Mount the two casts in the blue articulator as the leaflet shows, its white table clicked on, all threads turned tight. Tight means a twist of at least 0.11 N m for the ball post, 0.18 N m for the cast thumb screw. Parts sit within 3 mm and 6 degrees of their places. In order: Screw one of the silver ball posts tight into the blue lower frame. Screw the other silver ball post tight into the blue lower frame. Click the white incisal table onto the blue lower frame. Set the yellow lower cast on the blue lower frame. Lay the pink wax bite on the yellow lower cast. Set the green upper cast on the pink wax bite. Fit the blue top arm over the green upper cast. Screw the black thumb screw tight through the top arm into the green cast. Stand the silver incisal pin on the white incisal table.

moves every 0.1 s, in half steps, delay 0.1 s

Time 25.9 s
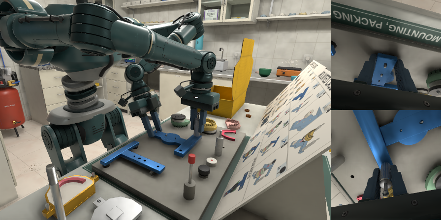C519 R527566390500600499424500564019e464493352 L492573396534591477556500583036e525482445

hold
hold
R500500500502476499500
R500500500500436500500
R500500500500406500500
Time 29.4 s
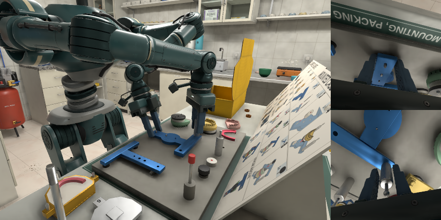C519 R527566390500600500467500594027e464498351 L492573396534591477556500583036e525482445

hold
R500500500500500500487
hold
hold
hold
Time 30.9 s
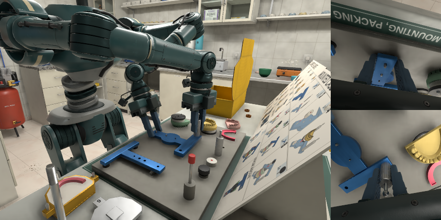C519 R527566390500600499588500548019e464497351 L492573396534591477556500583036e525482445

R501500502500606500500
R501500502502606499500
R501500502502604499500
R501500502500604500500
R501500502502604499500
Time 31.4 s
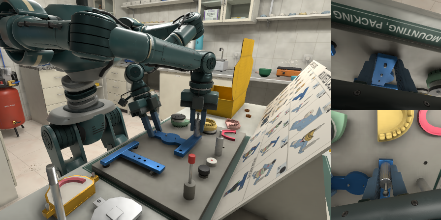C519 R527566390500600499589500454019e464497351 L492573396534591477556500583036e525482445

R501500502502604499500
R501500502502604499500
R503500501502606499500
R503500501500606500500
R503500501500604500500
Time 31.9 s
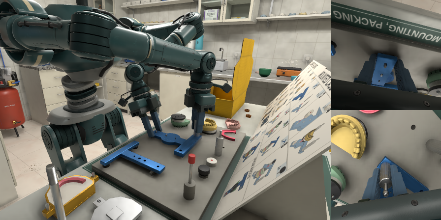C519 R526566390500600499513499401019e464497351 L492573396534591477556500583036e525482445

R503500501502604499500
R502500499502604499500e503490501
R502500499500604500500
R502500499500604500500
R502500499502604499500
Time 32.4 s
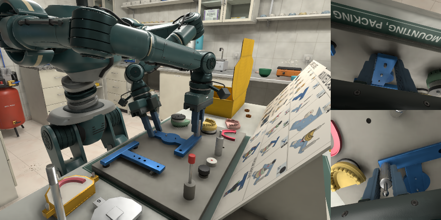C519 R526566390500600499433499426019e464495351 L492573396534591477556500583036e525482445

R502500499500606500500
R502500499500604500500
R502500499500606500500
R502500499500604500500
R502500499500604500500
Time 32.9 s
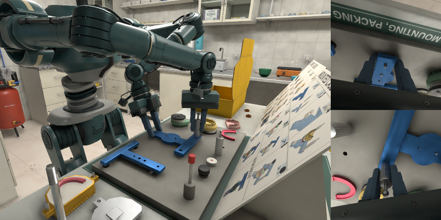C519 R527566390500600499401500513019e464494351 L492573396534591477556500583036e525482445

R500500500500582500500
R499500498500542500500
hold
hold
R500500500500500500510
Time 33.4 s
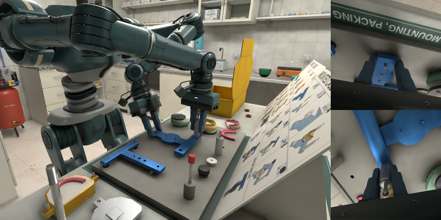C519 R527566390500600499424500564019e464494351 L492573396534591477556500583036e525482445

R500500500500500500508
hold
hold
hold
hold
R500500500500492500500
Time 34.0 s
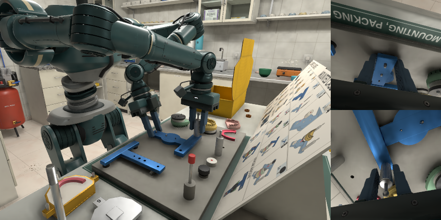C519 R527566390500600499424500564027e464494352 L492573396534591477556500583036e525482445

R500500500500454500500
R500500500500414500500
R500500500500394500500
R500500500500392500500
R500500500500390500500
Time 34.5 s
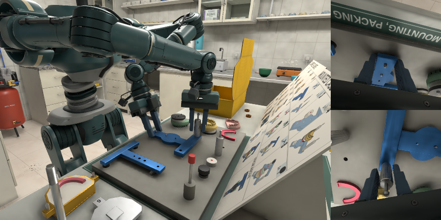C519 R527566390500600499400500497027e464495351 L492573396534591477556500583036e525482445

R500500500500390500500
R500500500500390500500
R500500500500390500500
R500500500500390500500
R500500500502390499500
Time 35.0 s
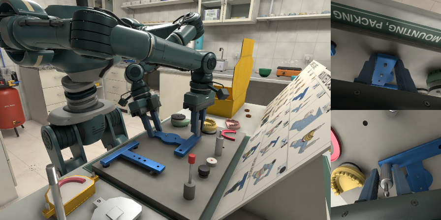C519 R527566390499600499441499419027e464496351 L492573396534591477556500583036e525482445

R500500500502390499500
R500500500499390498500
R500500500499390498500
R500500500500392500500
R499500498500390500500
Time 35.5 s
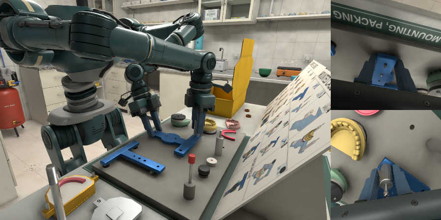C519 R527566390500600500538500407027e464497351 L492573396534591477556500583036e525482445

R500500500500390500500
R500500500500390500500
R500500500500390500500
R498500501500390500500
R500500500500390500500e501494502
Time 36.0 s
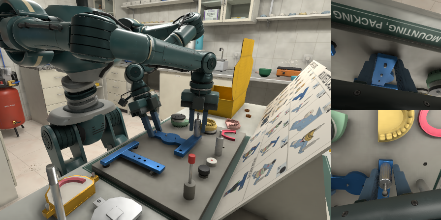C519 R527566390500600500600500494027e464498351 L492573396534591477556500583036e525482445

R500500500500390500500
R500500500500398500500
R498502501500434500500
R500500500
hold
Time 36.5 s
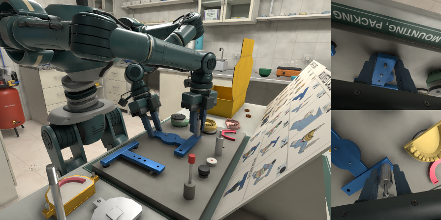C519 R527566390500600500580501559027e464497351 L492573396534591477556500583036e525482445

R500500500500500500487
R500500500
hold
hold
R500500500500508500500
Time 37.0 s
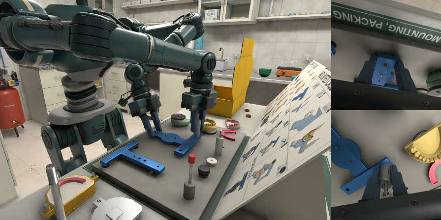C519 R527566390500600500580501560019e464497351 L492573396534591477556500583036e525482445

R500500500500546500493
R500500500500586500504
R500500500500608500500
R500500500500610500500
R500500500500610500500
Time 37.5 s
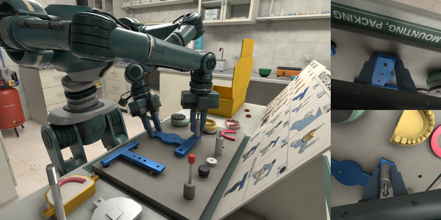C519 R527566390500600500600500501019e464497351 L492573396534591477556500583036e525482445

R500500500500612500500
R500500500500612500500
R500500500500610500500
R500500500500610500500
R500500500500612500500
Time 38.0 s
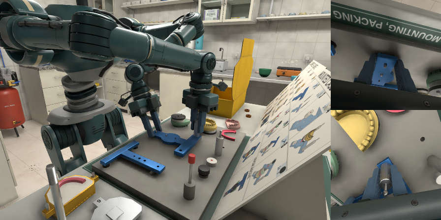C519 R527566390500600499544499410019e464497351 L492573396534591477556500583036e525482445

R500500500500612500500
R500500500500612500500
R500500500500610500500
R500500500502610499500
R500498500502612499500
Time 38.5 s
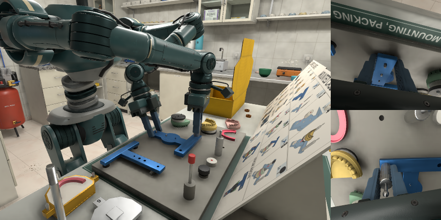C519 R527566390500600499446499416019e464496351 L492573396534591477556500583036e525482445

R500498500500612500500e501490502
R500500500500612500500
R502500499502606499500
R500498500502568499500
hold
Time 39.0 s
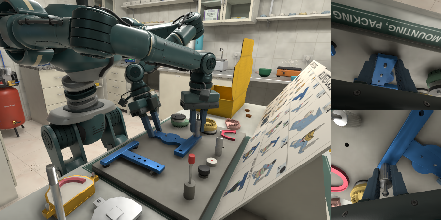C519 R527566390500600499401500486020e464495351 L492573396534591477556500583036e525482445

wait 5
R501498502
hold
hold
R501498502500502500510
R500498500500502500508
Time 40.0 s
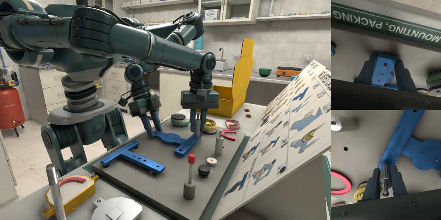C519 R527566390500600499400500491019e464495351 L492573396534591477556500583036e525482445

hold
hold
hold
hold
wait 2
R500502500
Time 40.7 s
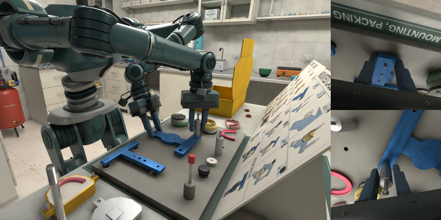C519 R527566390500600499400500491027e464495351 L492573396534591477556500583036e525482445

hold
hold
hold
R500500500500454500500
R500500500500408500500
R500500500500390500500
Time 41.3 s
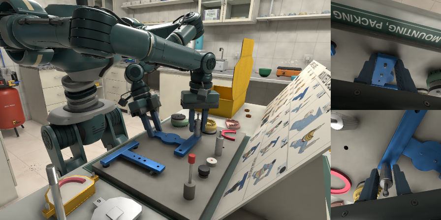C519 R527566390500600499402500479027e464495351 L492573396534591477556500583036e525482445

R500500500500388500500
R500500500500388500500
R500500500500388500500
R500500500500388500500
R500500500500388500500
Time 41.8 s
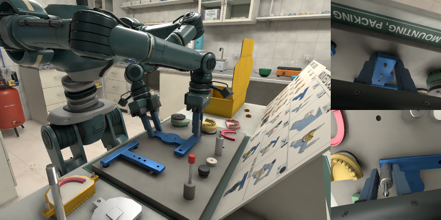C519 R527566390500600499477499403027e464496351 L492573396534591477556500583036e525482445

R500500500500388500500
R500500500500388500500
R499500498500388500500
R499500498500388500500
R500500500500388500500
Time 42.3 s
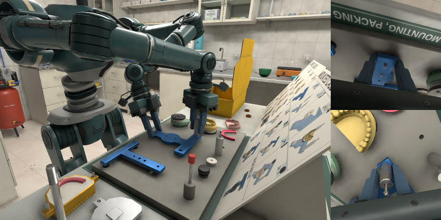C519 R527566390500600499572500431027e464497351 L492573396534591477556500583036e525482445

R501500502500388500500
R501500502500388500500
R500500500500388500500
R500500500500388500500
R500496500500394500500
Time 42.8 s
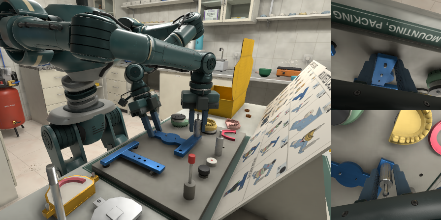C519 R527566390500600499596500526027e464498351 L492573396534591477556500583036e525482445

R500480500500434500500
R500456500
R500428500500496500500
R501414497500498500500
R507432486500488500500
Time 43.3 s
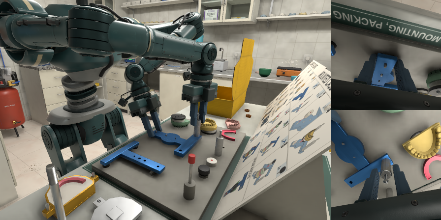C519 R527557390500600499578500562027e463493350 L492573396534591477556500583036e525482445

R516464473501476502513
R525492457501466502500
R529506450500462500500
R529512450500462500500
R528512451500462500500
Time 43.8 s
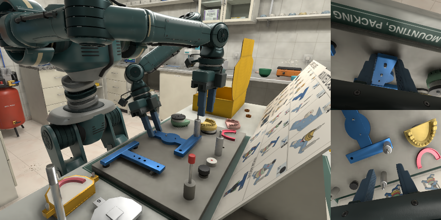C519 R532549380499600500559501581040e464490350 L492573396534591477556500583036e525482445

R527512454499464498500
R525510455499466498500
R520508465497472499500
R513506477498480501500
R507502488500490500500
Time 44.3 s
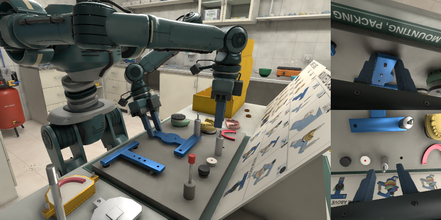C519 R538551370499600500535501594040e465492353 L492573396534591477556500583036e525482445

hold
hold
R500500500
R500504500
R502516499
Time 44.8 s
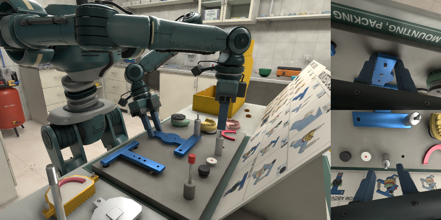C519 R539552369499600500530501595040e466493354 L492573396534591477556500583036e525482445

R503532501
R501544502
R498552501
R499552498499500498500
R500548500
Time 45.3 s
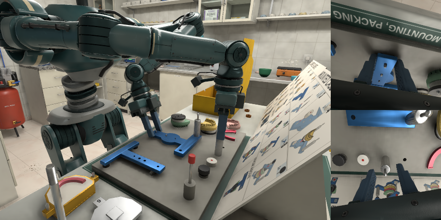C519 R539562369499600500530501595040e466499355 L492573396534591477556500583036e525482445

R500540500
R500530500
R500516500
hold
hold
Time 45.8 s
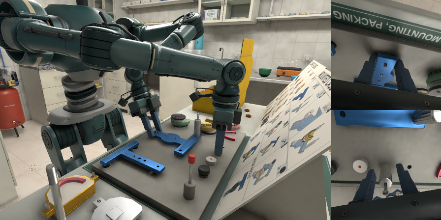C519 R539570369500600499530501595040e466502356 L492573396534591477556500583036e525482445

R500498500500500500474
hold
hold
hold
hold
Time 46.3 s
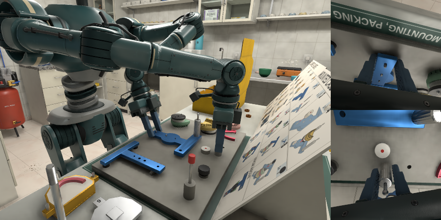C519 R539569369500600499530501595019e466502356 L492573396534591477556500583036e525482445

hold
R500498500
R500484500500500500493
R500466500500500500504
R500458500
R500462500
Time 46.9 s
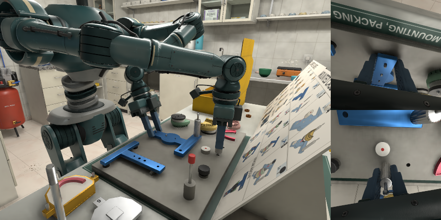C519 R539566369500600499530501595019e466500355 L492573396534591477556500583036e525482445

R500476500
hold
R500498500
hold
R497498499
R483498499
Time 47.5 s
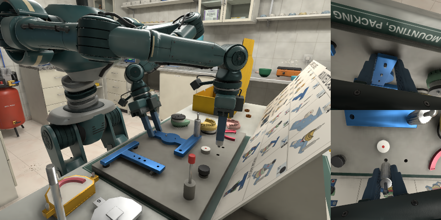C519 R539561369500600499530501595019e466497354 L492573396534591477556500583036e525482445

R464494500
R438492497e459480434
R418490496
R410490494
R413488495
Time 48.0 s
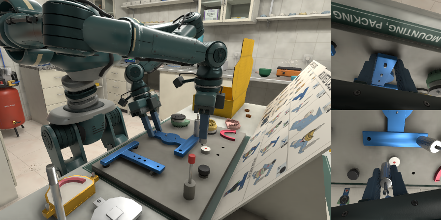C519 R522559368501600499530501595019e454493337 L492573396534591477556500583036e525482445

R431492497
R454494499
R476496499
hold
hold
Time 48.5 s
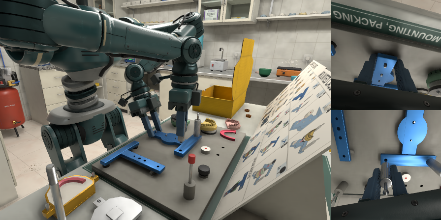C519 R511557367500600499530501595019e447492330 L492573396534591477556500583036e525482445

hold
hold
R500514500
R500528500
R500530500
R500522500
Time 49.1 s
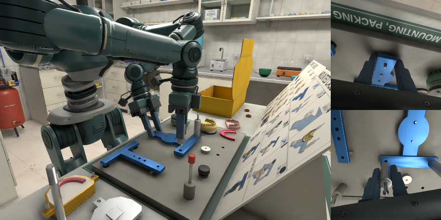C519 R511561367500600499530501595019e447494331 L492573396534591477556500583036e525482445

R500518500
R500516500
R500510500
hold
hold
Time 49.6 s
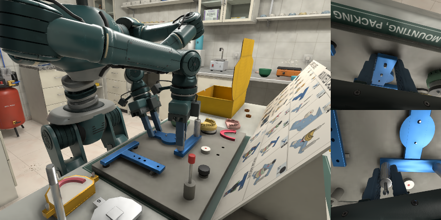C519 R511565367500600499530501595019e447495331 L492573396534591477556500583036e525482445

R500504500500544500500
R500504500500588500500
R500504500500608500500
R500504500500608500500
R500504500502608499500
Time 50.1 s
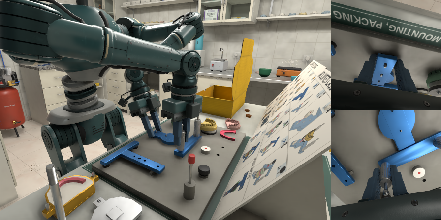C519 R511565367500600499579501561019e447496331 L492573396534591477556500583036e525482445

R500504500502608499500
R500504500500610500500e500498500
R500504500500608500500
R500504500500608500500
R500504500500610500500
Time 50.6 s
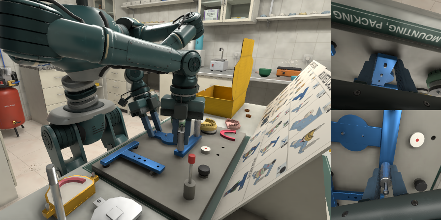C519 R512565367500600499595500468019e447496331 L492573396534591477556500583036e525482445

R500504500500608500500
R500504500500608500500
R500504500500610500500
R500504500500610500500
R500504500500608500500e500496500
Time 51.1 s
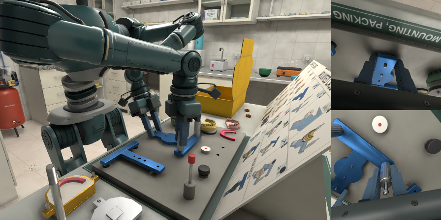C519 R512565367499600499525499403019e447496331 L492573396534591477556500583036e525482445

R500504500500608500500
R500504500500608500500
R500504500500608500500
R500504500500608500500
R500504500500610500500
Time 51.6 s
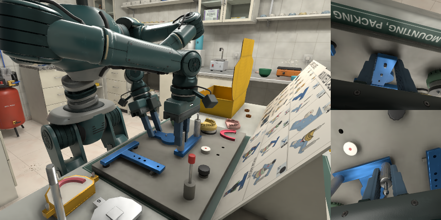C519 R512565367500600499426499433019e447496331 L492573396534591477556500583036e525482445

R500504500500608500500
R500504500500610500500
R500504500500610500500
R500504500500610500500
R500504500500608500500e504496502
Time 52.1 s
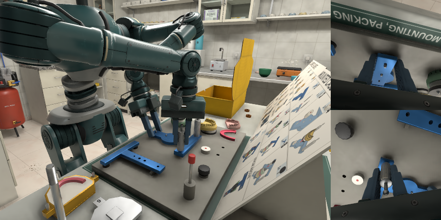C519 R512565367500600499403500525019e447497331 L492573396534591477556500583036e525482445

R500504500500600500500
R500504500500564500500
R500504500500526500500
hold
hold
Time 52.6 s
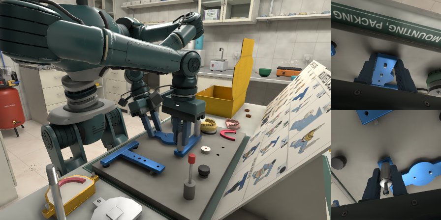C519 R511565367500600499426500568019e447496331 L492573396534591477556500583036e525482445

R500504500500500500510
R500504500500500500508
hold
hold
R500500500500492500500
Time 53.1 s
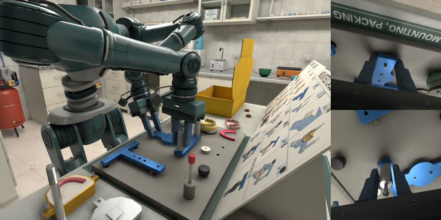C519 R512565367500600499426500568027e447497331 L492573396534591477556500583036e525482445

R500500500500456500500
R500500500500418500500
R500500500500400500500
R500500500500398500500
R500500500500396500500
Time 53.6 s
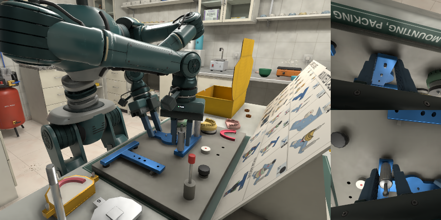C519 R511565367500600500400500505027e447497331 L492573396534591477556500583036e525482445

R500500500500396500500
R500500500500396500500
R500500500500394500500
R500500500500396500500
R500500500500396500500
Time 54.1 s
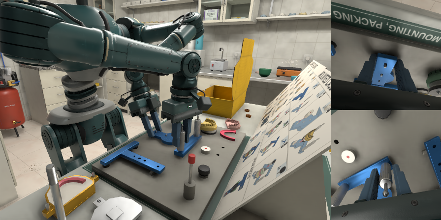C519 R511565367499600499439499421027e447497331 L492573396534591477556500583036e525482445

R500500500500394500500e500494500
R500500500500394500500
R500500500502396499500
R500500500502396499500
R500500500500396500500
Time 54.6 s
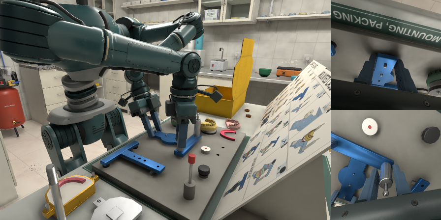C519 R511565367500600500530500405027e447496331 L492573396534591477556500583036e525482445

R500500500500396500500
R500500500500396500500
R500500500500396500500
R500500500500396500500
R500500500500396500500e504492502
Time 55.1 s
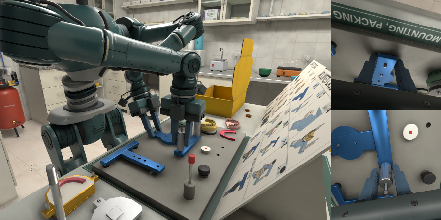C519 R511565367499600499592500461027e447497331 L492573396534591477556500583036e525482445

R500500500500394500500
R501500502500396500500
R500500500500394500500
R500500500500394500500
R500500500500394500500
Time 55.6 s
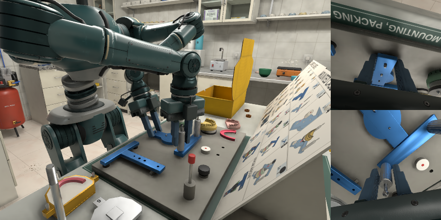C519 R511565367500600499578501562027e447496331 L492573396534591477556500583036e525482445

R500500500500396500500
R500500500500396500500
R500500500500396500500
R500500500500396500500
R500500500500404500500
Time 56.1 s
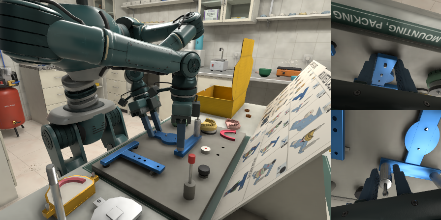C519 R511565367500600499494501600027e447496331 L492573396534591477556500583036e525482445

R500500500500438500500
R500500500500476500500
hold
R500500500500500500487
hold
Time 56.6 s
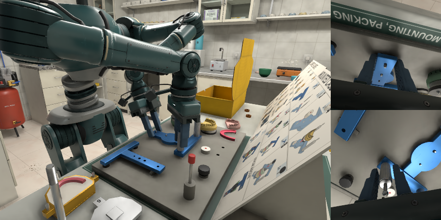C519 R511565367500600500466500594027e447496331 L492573396534591477556500583036e525482445

hold
R500500500
R500500500500508500500
R500500500500544500493
R500500500500582500504e504496502
